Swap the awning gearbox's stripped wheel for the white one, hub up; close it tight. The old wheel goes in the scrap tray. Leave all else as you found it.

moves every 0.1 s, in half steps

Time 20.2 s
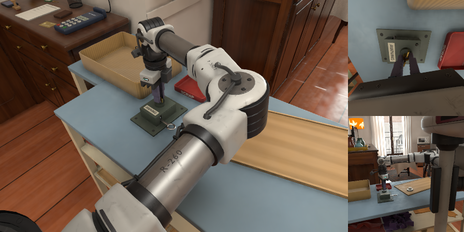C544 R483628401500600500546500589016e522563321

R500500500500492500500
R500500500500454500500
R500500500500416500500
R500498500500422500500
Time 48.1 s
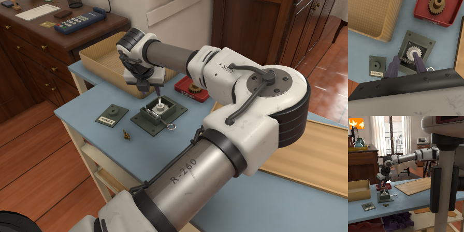C544 R475620402505592540599500486038e529555311

R401496505502494501516
R398506506502496501500
R401520505500496500500
R407530506500494500500
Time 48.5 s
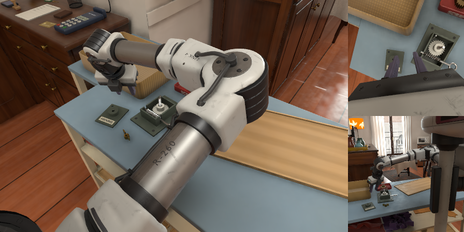C544 R453621403504591540599500490040e519555322

R423538504
R444544503
R467542500500498500500
R485534500
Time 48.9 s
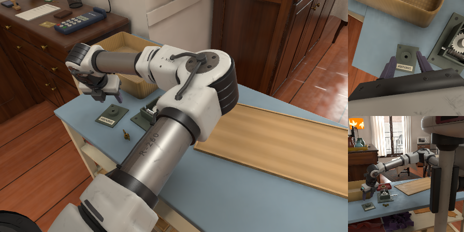C544 R441630404503591540600500492054e511559329

R496522500
hold
hold
hold
hold
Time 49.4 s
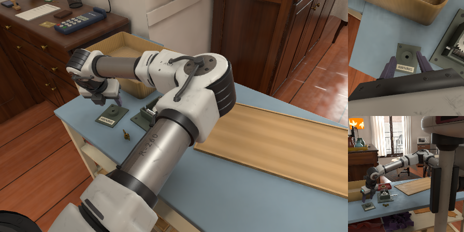C544 R440633404503591541600500493054e511561330

hold
R500518500
R499536502
R499542502
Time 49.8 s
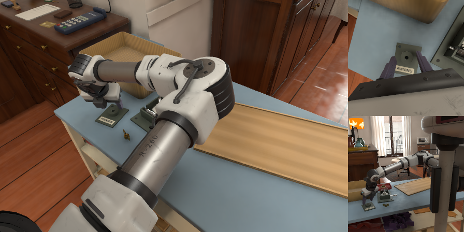C544 R440638404503591540600500493054e510563330

R499534502
R500520500
R500510500
R500504500
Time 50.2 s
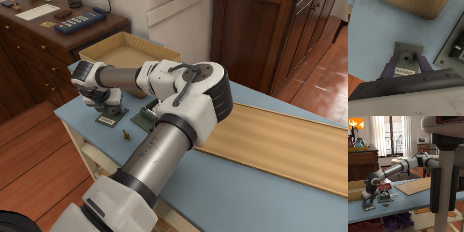C544 R440641404503591541600500493054e510565331

hold
R500500500500500500460
R500500500500500500460
R500500500500500500460
hold
R500500500500500500460
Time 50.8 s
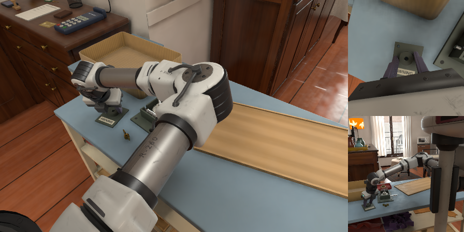C544 R440642404503591541600500493035e510565331

R500500500500500500465
hold
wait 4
R500476500
R503450499
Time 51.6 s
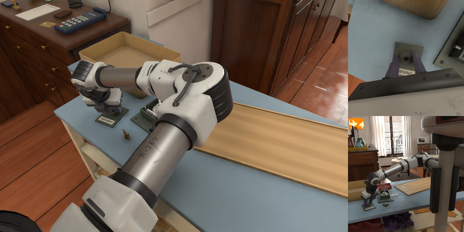C544 R440640404503591541600500493034e510565331

R513428500500502500500e509456486
R528422497500506500500
R553426496500510500500
R577438496500514500500
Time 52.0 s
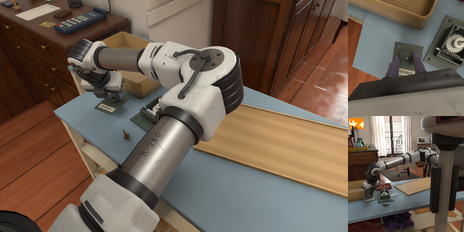C544 R446625404505591541599500489034e514556326

R594454497500518500500
R601470496500520500500
R601486496500520500500
R599496495500518500500
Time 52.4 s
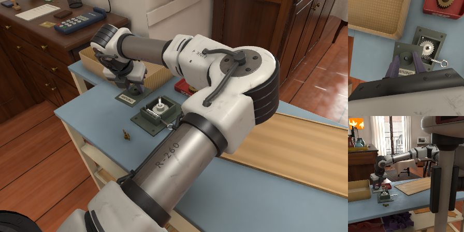C544 R467618403510591540597500475034e524552316

R586506496500516500500
R570514497501514498500
R545520499501510498500
R524520500
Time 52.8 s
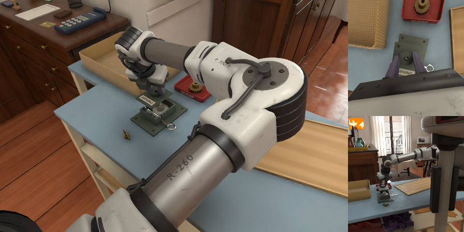C544 R482620402514591539594500466034e529553310

R509512500500502500500
R503504499
hold
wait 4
R500502500
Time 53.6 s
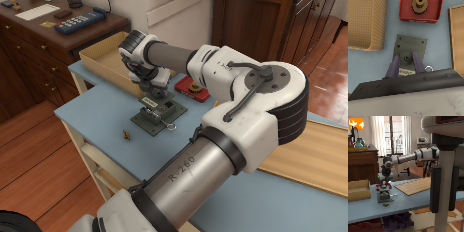C544 R483622402514591539594500465034e530554310

R500506500
R500510500
R500510500
R500510500
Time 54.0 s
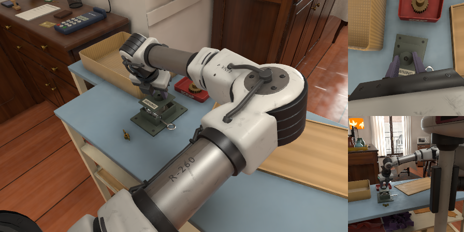C544 R483624402514591539594500465034e530555310

R500510500
R500512500
R500512500
R498510499
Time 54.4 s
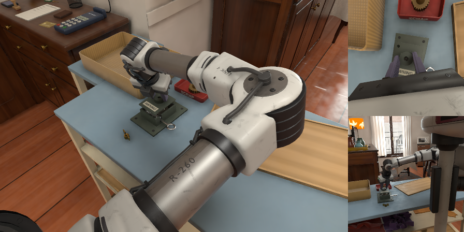C544 R483627402514591539594500465034e530556311

R498510499
R500510500
R501512498
R501512498
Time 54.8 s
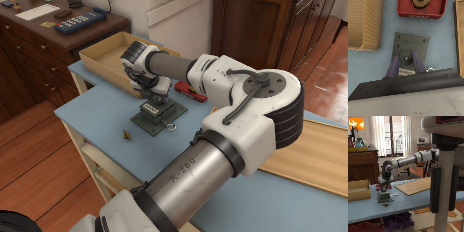C544 R483629402514591539594500465034e530557311

R500512500
R500510500
R500510500
R500508500
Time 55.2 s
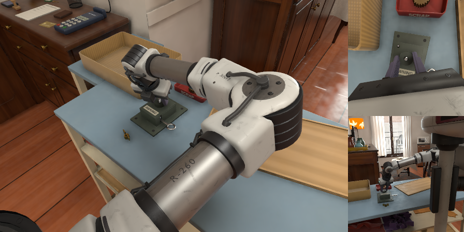C544 R483631402514591539594500465034e530558311

hold
hold
R500504500
R500502500500500500516
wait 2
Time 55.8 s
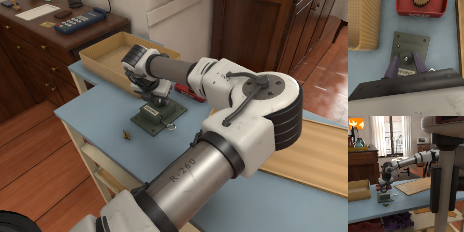C544 R483631402514591539594500465046e530558311

hold
R500498500
R500490500
R500478500
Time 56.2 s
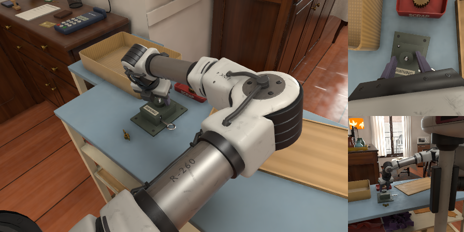C544 R483630402514591539594500465050e530558311

R500466500
R499460497498496499500
R492464490493478492500
R483468484487458485500
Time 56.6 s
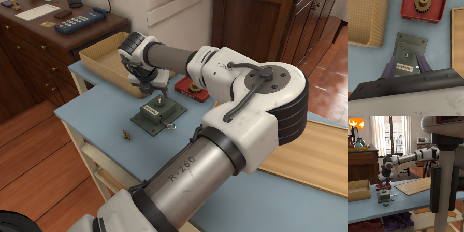C544 R482622401514592537597496475050e530554310

R475478478482442481500
R472488474481436480508
R472494474480434482500
R475496473479432484500
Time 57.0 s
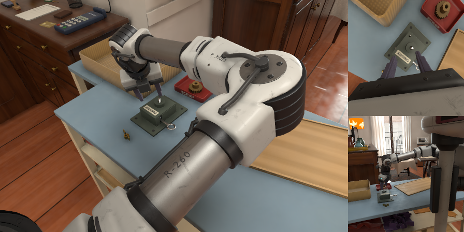C544 R476620395511595529596482523057e528550311

R475498473481432484500
R473502472483432485500
R472504474484430488500
R472504474484430488500
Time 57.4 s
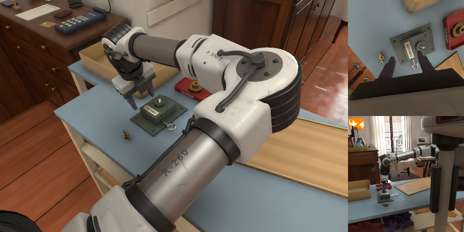C544 R470620390508597522570479569058e527550312

R473504472483430490500
R473506472484430491500
R473510472485430493500
R474512475485430495500
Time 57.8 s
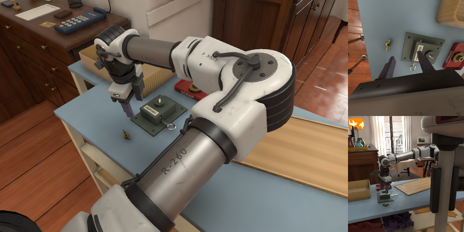C544 R465622384505599513525486596058e526551313

R474514475486430496500
R474516475488430497500
R473522472487430499500
R475528473487432500500
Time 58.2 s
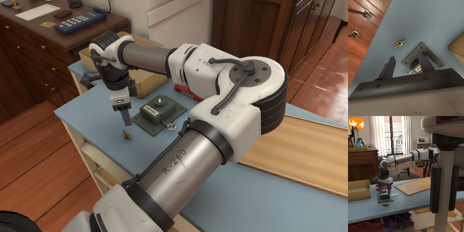C544 R459626378502600505474495596058e525555316

R478534477488440501500
R482536483493452501500
R488534488496468500500
R494530493497484501500
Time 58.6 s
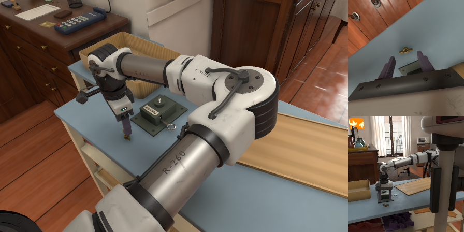C544 R456633375500600500446500584058e524560318

R499518497
hold
hold
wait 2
R499512502500498500500
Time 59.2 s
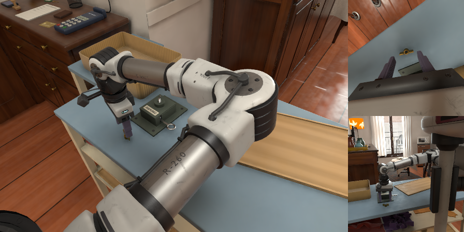C544 R456634375500600500445500584058e524562318

R501526503
R501534503500498500500
R500532500500498500500
R500526500500496500500
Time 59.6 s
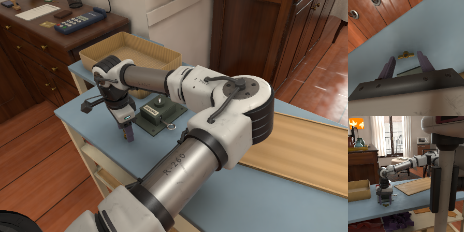C544 R456641375500600500444500583058e524565319

R500522500
R499516502
R499508502
R500502500
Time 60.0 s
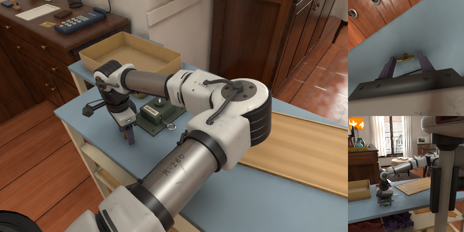C544 R456644375500600500443500582058e524567320

hold
R500500500500500500460
R500500500500500500460
R500500500500500500460
hold
R500500500500500500460
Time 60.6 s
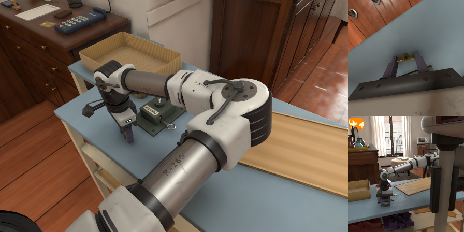C544 R456644375500600500443500582043e524567319

R500500500500500500460
R500500500500500500490
R500500500500500500490
R500500500500500500490
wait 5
R500480500
R502458501
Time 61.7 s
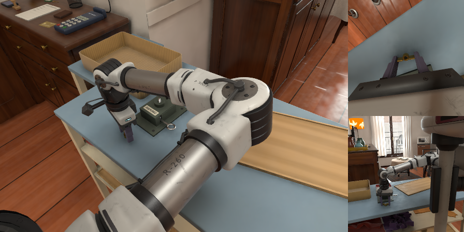C544 R456641375500600500443500582043e524566319

R506438505
R514428513
R530424531
R545432545
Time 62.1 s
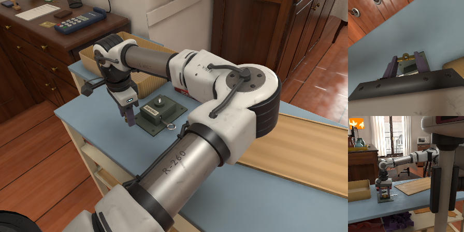C544 R460626380500600500443500582043e524559318

R557448557
R566464563
R566480566
R565494565
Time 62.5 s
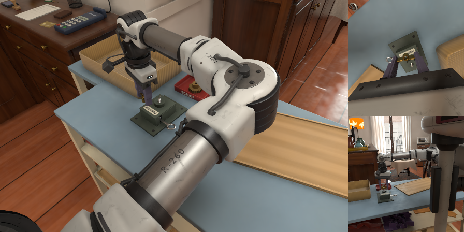C544 R474619393500600499443501582043e524557318

R556508555
R543516544503500499500
R529520529
R515520516
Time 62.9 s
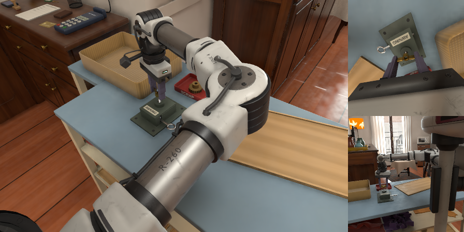C544 R482623401500600500443500582043e522560320

R505512504
R502504501
R500500500
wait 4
R500502500
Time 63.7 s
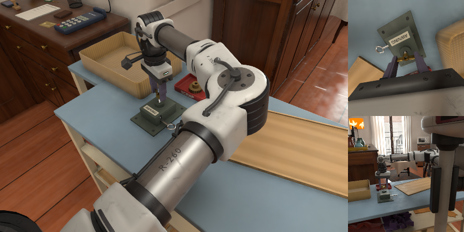C544 R482624401500600500443500582043e522561321

R498504499
R499508497
R499510497
R500510500
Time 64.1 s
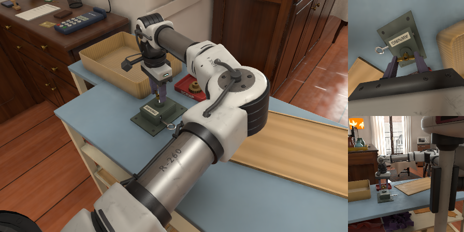C544 R482625401500600500443500582043e522562321

R500510500
R500512500
R500514500
R497516501
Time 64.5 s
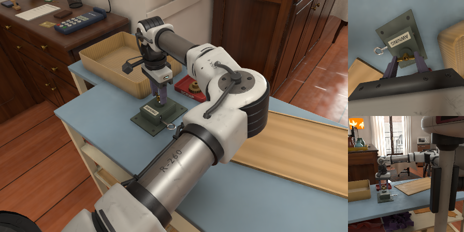C544 R483628401500600500443500582043e522563321

hold
hold
R498506499499546502500
R498506499499592502500
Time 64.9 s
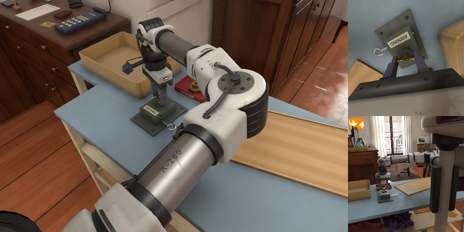C544 R483628401500600500453500588043e522563321

R497506501499612502500
R496504500499608502500
R496504500499570502500
R497502501499526502515
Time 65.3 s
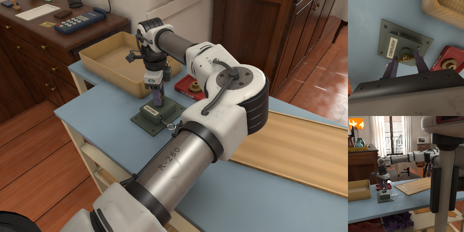C544 R483628401501600500520500598043e522561321

hold
hold
hold
hold
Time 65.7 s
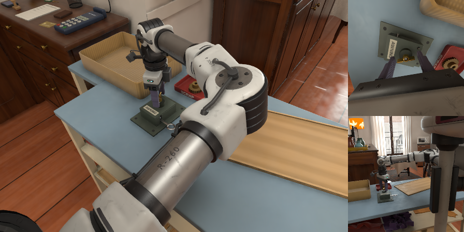C544 R482628401500600500522500598058e522561321

hold
R497500501
R480500506
R465500513
R470500532
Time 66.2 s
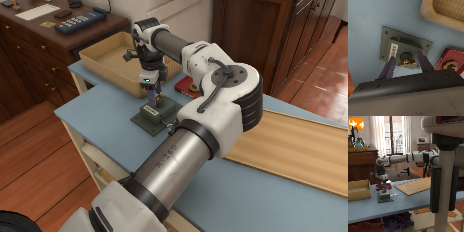C544 R479628402500600500522500598058e519561323

R487500551
R509500557
R528500550
R542500533
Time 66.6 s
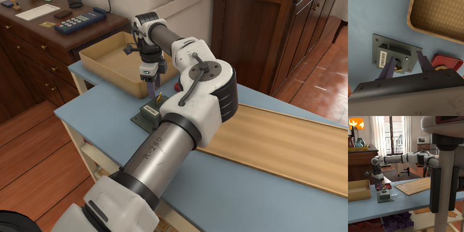C544 R479628413500600499522501598058e511563330

R547500513
R547500493
R545500479
R535500468
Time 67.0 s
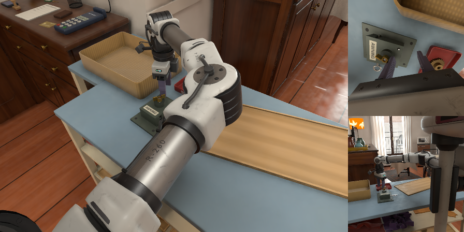C544 R489628413500600500522500598058e515564327

R516500461
R496500461
R479500464
R463500476
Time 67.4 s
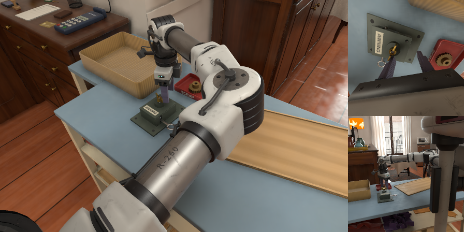C544 R489628405500600500522500598058e521562321

R454500490
R450500508
R453500520
R465500532
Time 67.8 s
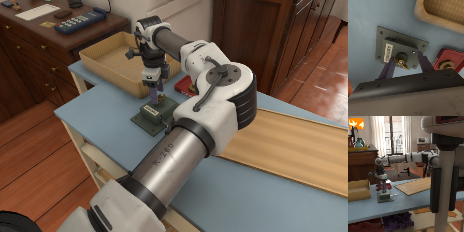C544 R480628406500600500522500598058e517562325

R484500539
R507500538
R522500534
R537500524
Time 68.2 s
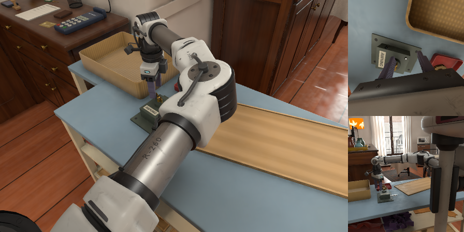C544 R480628413500600499522501598058e511564330

R546502510
R549500494
R545500479
R533500467
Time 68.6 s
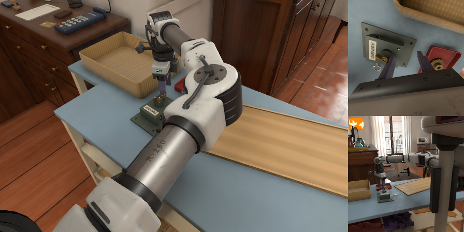C544 R489628413500600500522500598058e515564327

R516500461
R496500461
R478500466
R463500476
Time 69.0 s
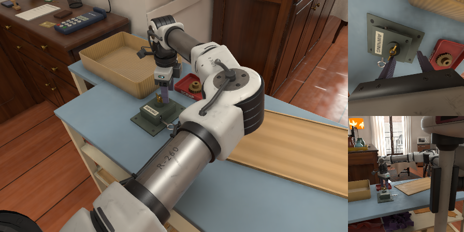C544 R489628405500600500522500598058e521562322

R454500490
R451500506
R453500520
R467500533
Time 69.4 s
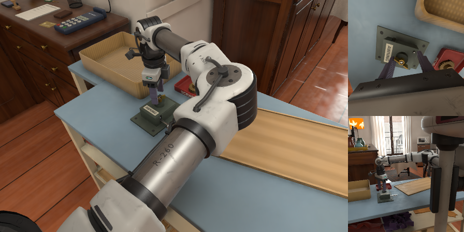C544 R480628406500600500522500598058e517562325

R484500539
R504500539
R521500536
R537500524
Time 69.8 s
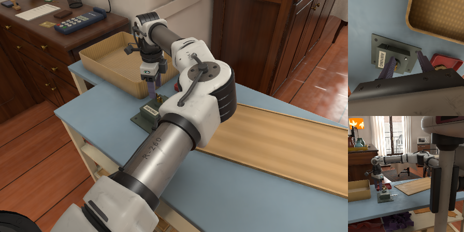C544 R480628413500600499522501598058e511564330

R546500510
R549500494
R545500479
R533500467
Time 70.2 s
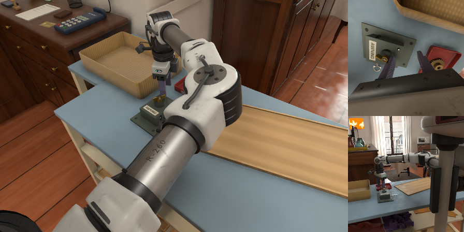C544 R489628413500600500522500598058e515564327

R516500461
R496500461
R481500465
R464500477
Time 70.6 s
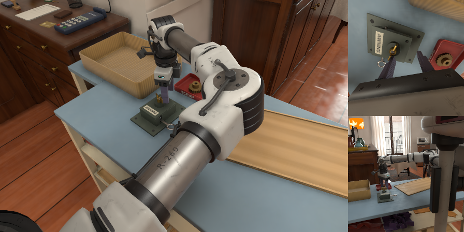C544 R489628405500600500522500598058e521562321

R454500490
R448500507
R453500520
R465500532
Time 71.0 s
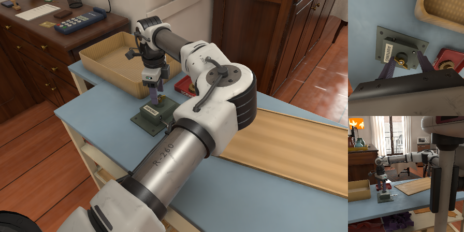C544 R480628406500600500522500598058e517562325

R484502539
R504502539
R522500534
R537500524
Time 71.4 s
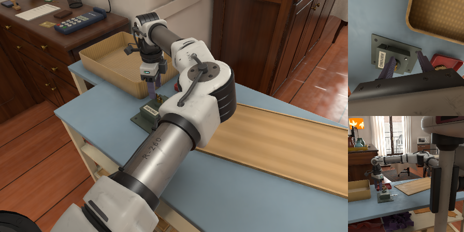C544 R480629413500600499522501598058e511564330

R548500511
R549500494
R545500479
R533500467
